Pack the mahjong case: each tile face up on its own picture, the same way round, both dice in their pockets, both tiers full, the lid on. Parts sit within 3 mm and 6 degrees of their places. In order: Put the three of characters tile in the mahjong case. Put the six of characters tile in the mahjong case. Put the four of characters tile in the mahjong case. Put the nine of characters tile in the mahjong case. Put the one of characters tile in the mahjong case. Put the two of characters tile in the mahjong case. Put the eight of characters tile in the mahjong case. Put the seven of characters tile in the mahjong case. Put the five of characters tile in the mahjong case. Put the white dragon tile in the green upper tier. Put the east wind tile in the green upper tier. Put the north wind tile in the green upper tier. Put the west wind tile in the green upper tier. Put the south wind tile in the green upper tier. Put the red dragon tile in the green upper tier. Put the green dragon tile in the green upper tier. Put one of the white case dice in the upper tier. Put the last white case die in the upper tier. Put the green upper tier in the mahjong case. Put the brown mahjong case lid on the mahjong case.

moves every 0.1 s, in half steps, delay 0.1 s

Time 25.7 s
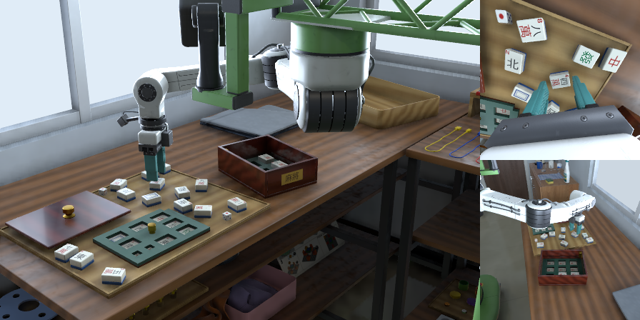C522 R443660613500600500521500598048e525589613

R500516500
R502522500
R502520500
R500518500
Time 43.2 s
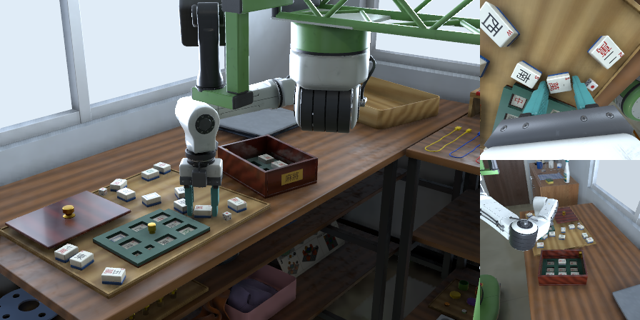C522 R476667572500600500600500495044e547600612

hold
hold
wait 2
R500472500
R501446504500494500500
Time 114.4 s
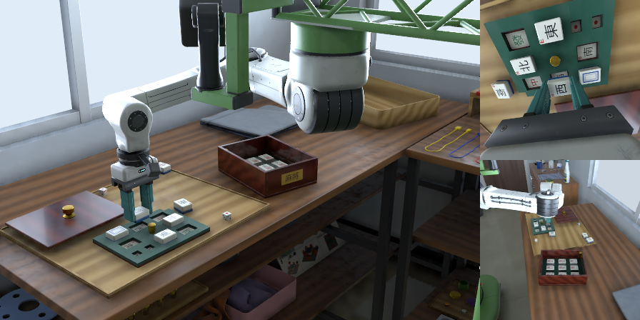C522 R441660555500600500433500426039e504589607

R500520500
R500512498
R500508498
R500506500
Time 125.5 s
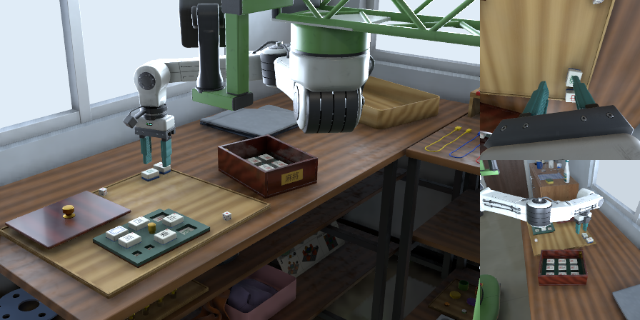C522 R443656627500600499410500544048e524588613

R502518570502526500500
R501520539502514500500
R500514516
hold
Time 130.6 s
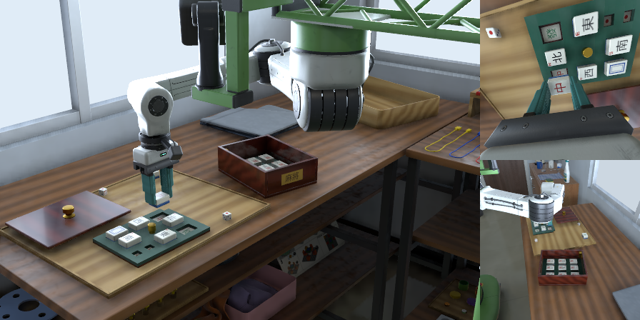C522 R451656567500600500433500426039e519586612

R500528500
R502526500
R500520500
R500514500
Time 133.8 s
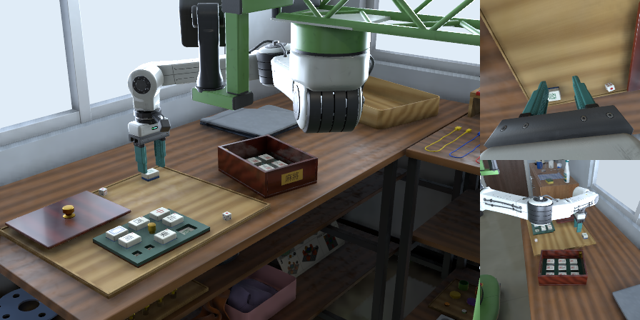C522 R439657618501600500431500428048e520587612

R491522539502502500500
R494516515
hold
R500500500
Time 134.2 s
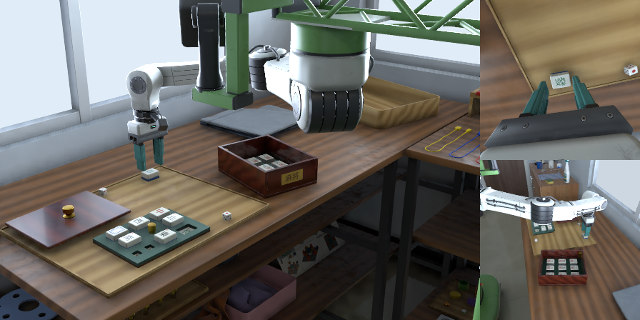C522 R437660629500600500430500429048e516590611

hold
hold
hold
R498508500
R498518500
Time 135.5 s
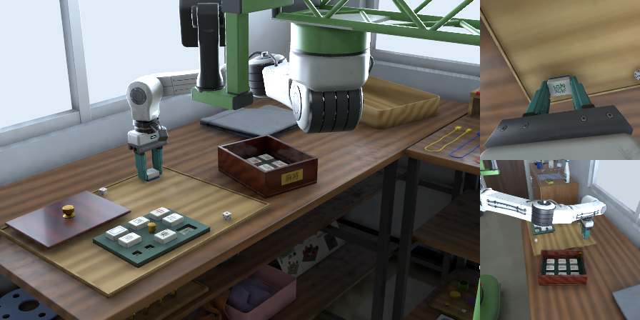C522 R436667629500600500430500428040e515593611

hold
hold
R500486500
R503470497500506500500
R509456478500536502500
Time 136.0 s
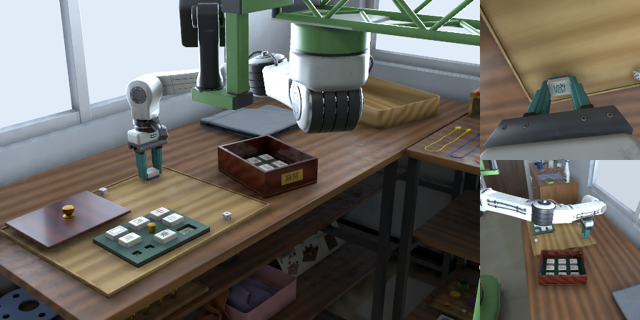C522 R436665629500600500430500429039e515593611

R519452455500568502500e533482510
R526460434500588500500e539484509
R531474421498594500500
R534486416498596500500
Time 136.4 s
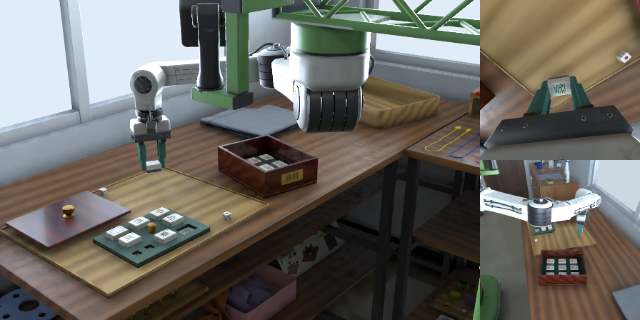C522 R441657618500600501404500471039e522589612

R534488416498596500500
R534492414498596500500
R534492414498598500500
R532492415498598500500
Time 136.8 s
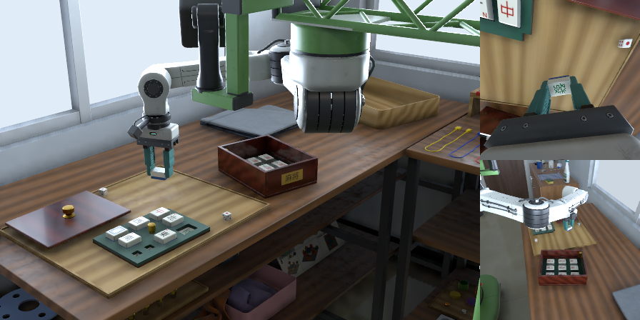C522 R448655601500600500408500539039e529586614

R532492415500598500500
R534492416500596500500e506506499
R534492416498596500500e504508501
R532492417498596500500e496508499
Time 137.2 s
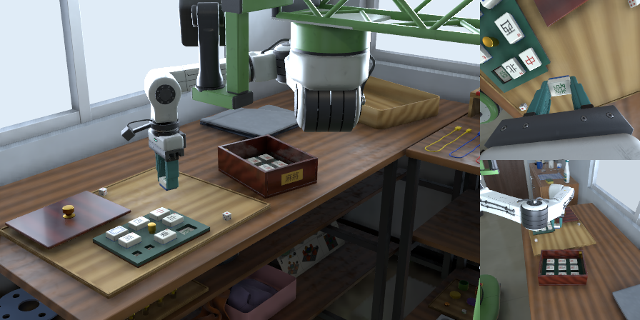C522 R455653583500600500455500589039e531586614

R532494417498594500500
R531490419500592500500
R533496419500592498500
R530496425500588500500
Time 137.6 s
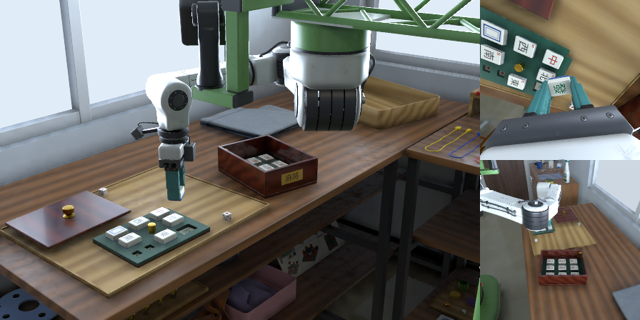C522 R462652566500600500520500598039e530588614

R528500431498580500500
R520508447498558500500
R514514468500532500500
R506512485500514500500
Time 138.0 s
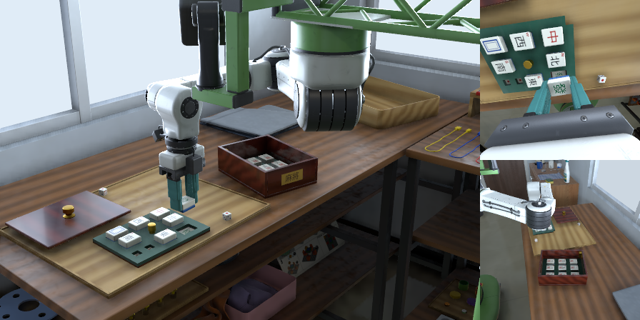C522 R467653553500600500564500577039e525590613

hold
hold
R500500500
hold
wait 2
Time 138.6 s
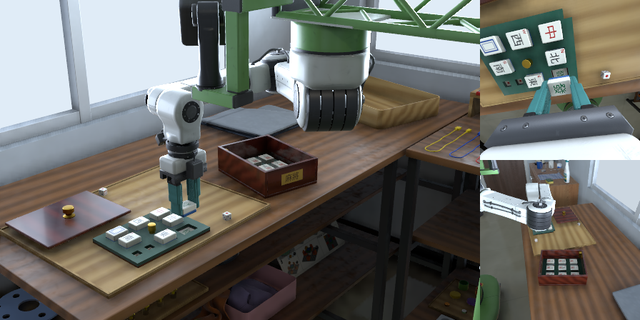C522 R468654552500600500567500574039e524591613

R500512500
R502524500
R502530500
R500528500
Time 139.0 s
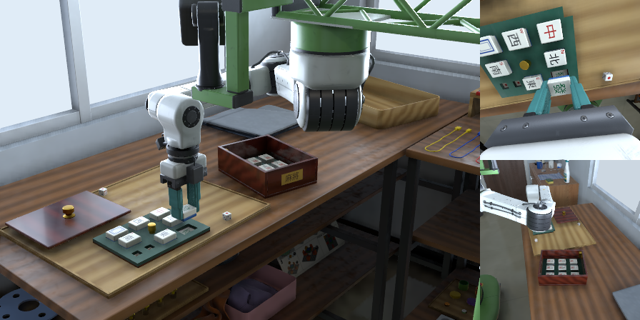C522 R468657552500600500567500574039e524593612

R500528500
R500526500
R500520500
R500512500
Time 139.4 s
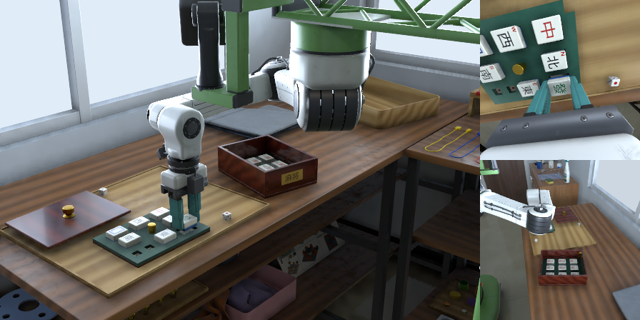C522 R468663552500600500567500574039e524596612

R500508500
R500506500
R500506500
hold
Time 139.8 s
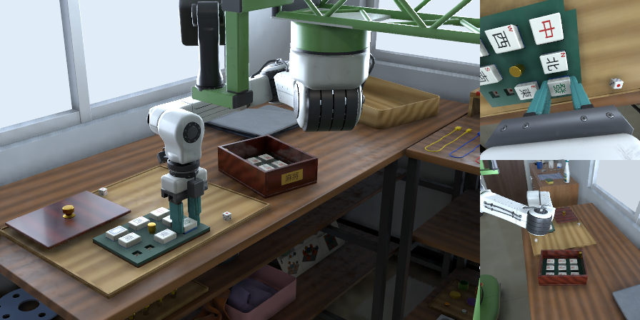C522 R468665552500600500567500574039e524598612

hold
hold
R500500500500500500510
R500500500500500500509
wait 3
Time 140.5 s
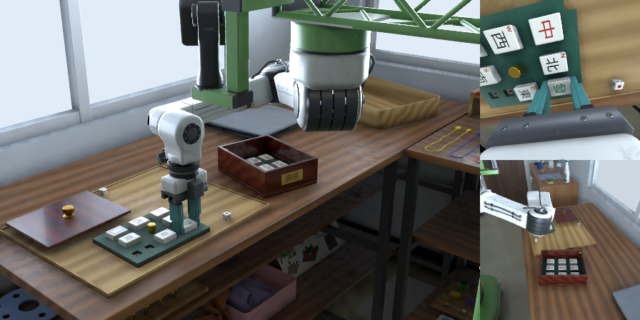C522 R468666552500600500567500574040e524598612

hold
hold
hold
R500478500
R504460501500500500476
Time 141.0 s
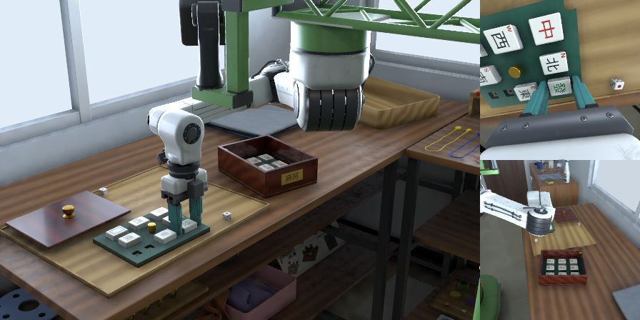C522 R468665552500600500567500574048e524598612

R521452515500504500500
R542458530500508500500
R565476546500512500500
R579494557500514500500
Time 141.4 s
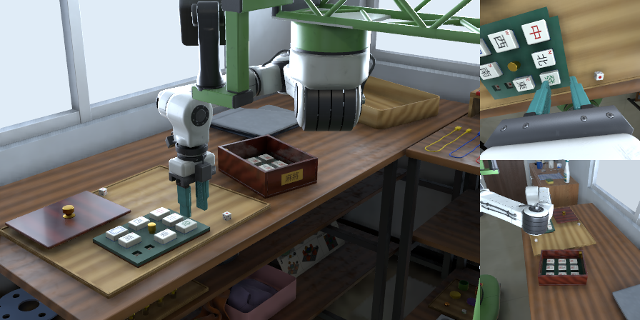C522 R474656556499600500570500572034e531592613

R577508557500514498500e625498494
R565516548500510498500
R542520530500506498500
R523518518
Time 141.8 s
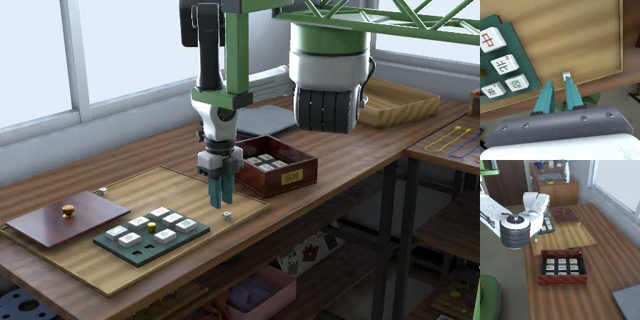C522 R489658567500600500576500565024e555591613

R509512506
hold
hold
hold
hold
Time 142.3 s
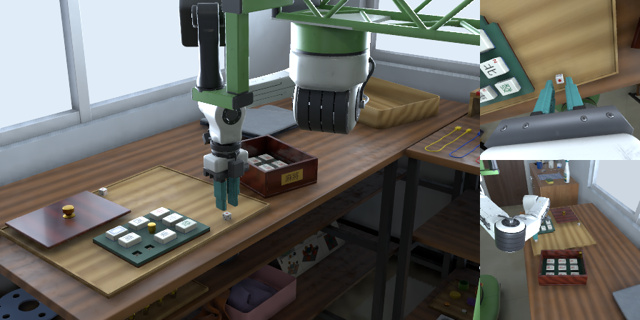C522 R490660569500600500576500565024e560592612

R500508500
R500518500
R500522500
R500520498
R500518498
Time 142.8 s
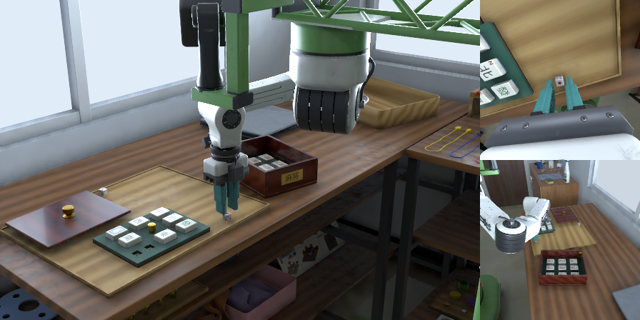C522 R490663569501600500576500565024e560594611

R500516500500500502483
R500512500
R500506500
hold
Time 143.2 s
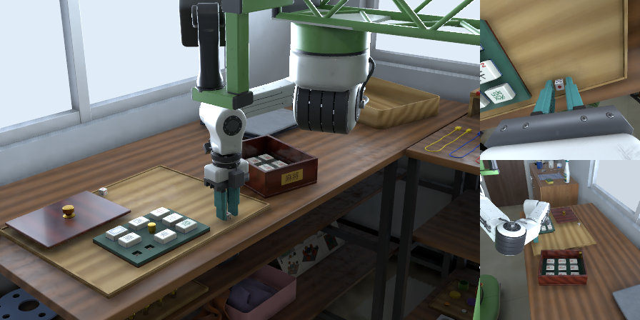C522 R490667569500600500576500565024e560596611

hold
hold
hold
hold
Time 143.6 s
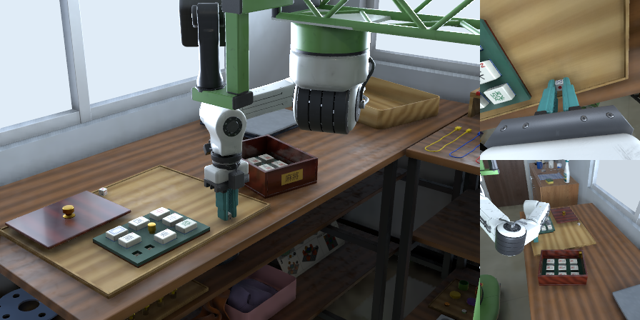C522 R490667569500600500576500565015e560596611

R500482500
R497464497
R476448478500498500500
R451444454500496500500
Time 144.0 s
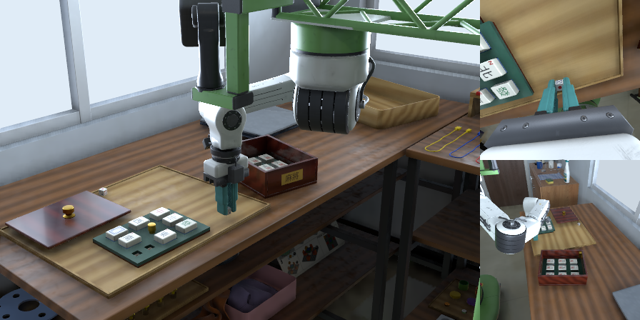C522 R490662568500600500576500565015e560594611

R427456434500494498500
R414472420500492500500
R405482412500492500500
R405488412500492500500
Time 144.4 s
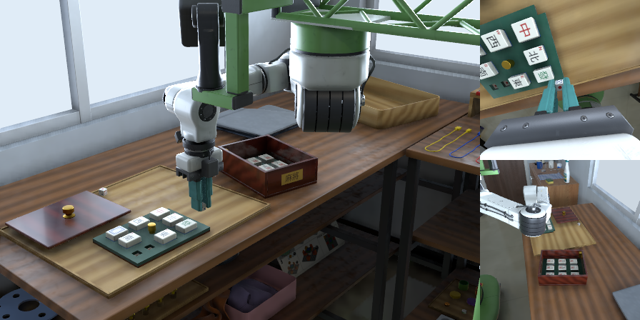C522 R474654553500600500573500569015e535591614

R405490412500492500500
R407490413498492501500
R412492418500494502500
R424500431500494502500e402512446
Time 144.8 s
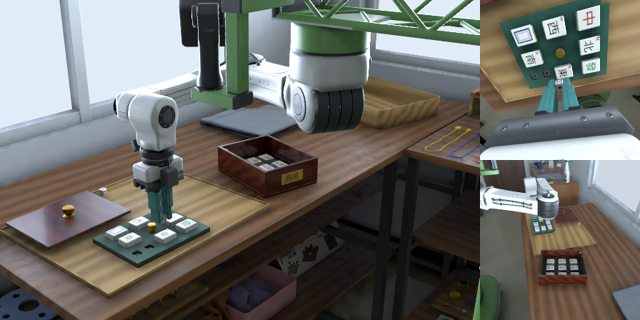C522 R454652535500600500569500572015e502592606

R446510450e435514460
R469516472
R486512489500498500500
hold
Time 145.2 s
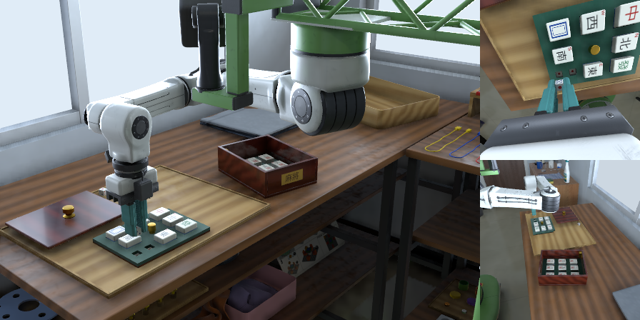C522 R445654526500600500567500574015e487594597

hold
hold
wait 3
R502510500
R502522500
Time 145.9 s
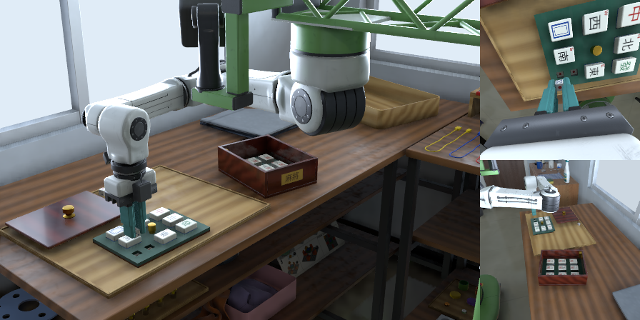C522 R444655526500600500567500574015e486594597

R502528500
R500528500
R500528500
R500526500
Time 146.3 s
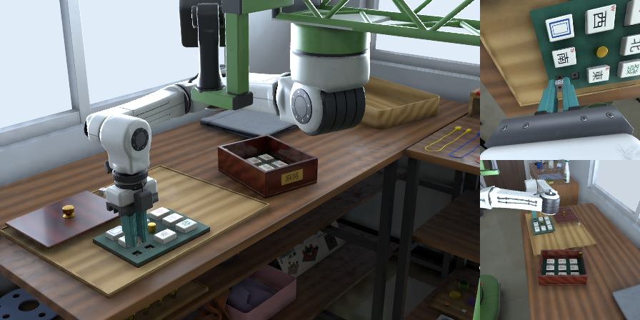C522 R445660526500600500567500574015e486597597

R500520500
R500514500
R500510500
R500506500
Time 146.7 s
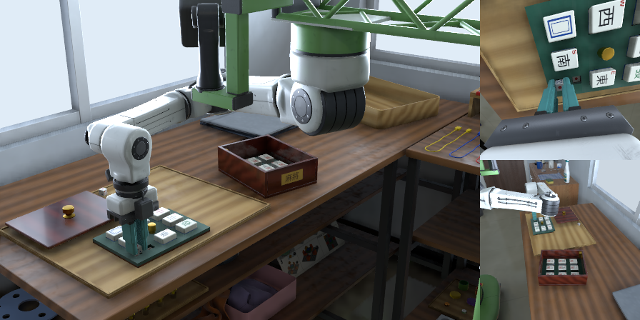C522 R445665526500600500567500574015e487599596

R500504500
hold
R500502500
hold
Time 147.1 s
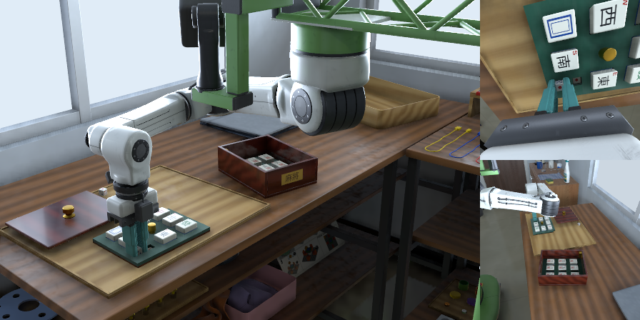C522 R444665526500600500567500574015e487600596

hold
hold
R500498498500500500510
R500498498500500500509
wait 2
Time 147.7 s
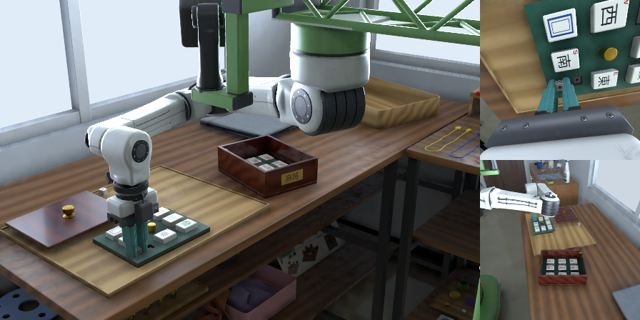C522 R444666525500600500567500574015e487600596

hold
hold
hold
hold
R500480500
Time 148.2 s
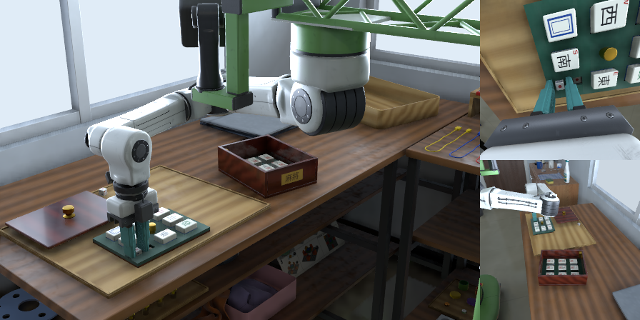C522 R444666525500600500567500574024e487600596

R499460506
R489450528500496500500
R477456556500492500500
R464470586500490500500
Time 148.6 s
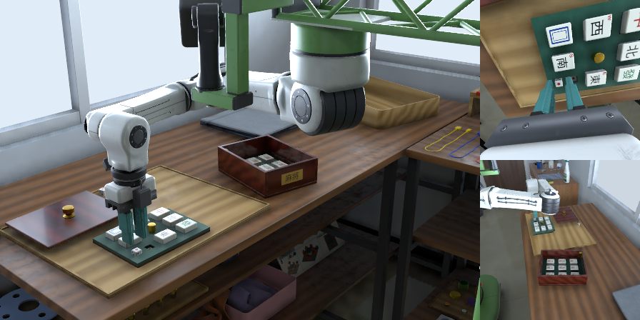C522 R443658529500600500565500576024e487596597

R456486603500490500500
R451498612500488500500
R451502614500488500500
R451504614500488500500e524500512
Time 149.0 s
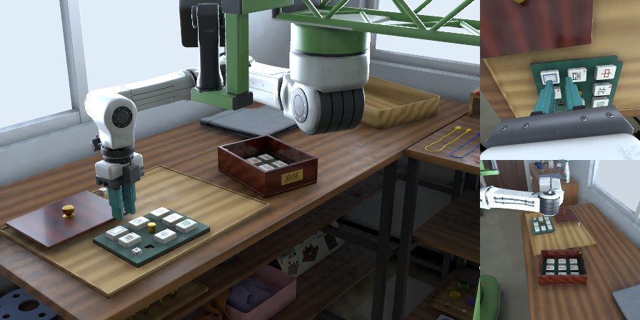C522 R433655551501600500559500581024e496591603

R451504612501488502500e519504508
R451504612501488502500
R451502614500488500500
R449502613500488500500
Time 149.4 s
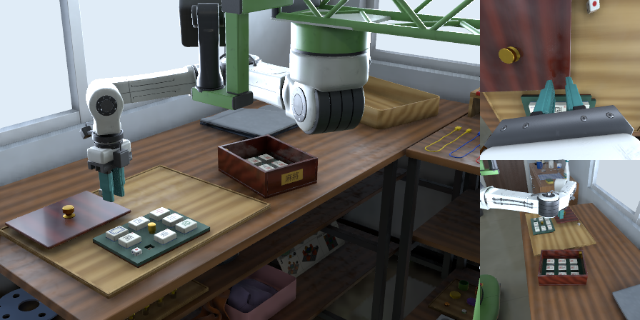C522 R423656575500600500552500585024e499592605

R450504610501488502500
R456506601501490502500
R462510586502490500500
R472516559
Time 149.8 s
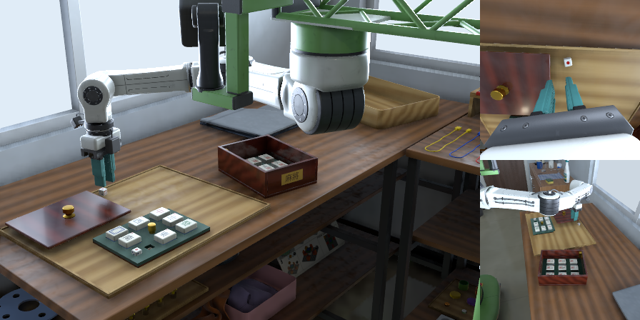C522 R413657597500600499545501589024e496591603

R485520531502496500500
R493514511
R498506501
hold
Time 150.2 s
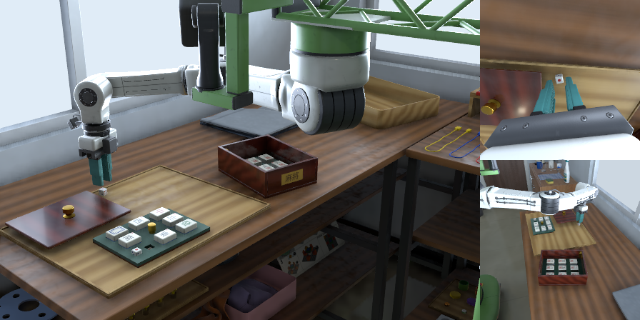C522 R410660603500600500543500590024e492593601

hold
hold
R500508500
R500516500
R500520498
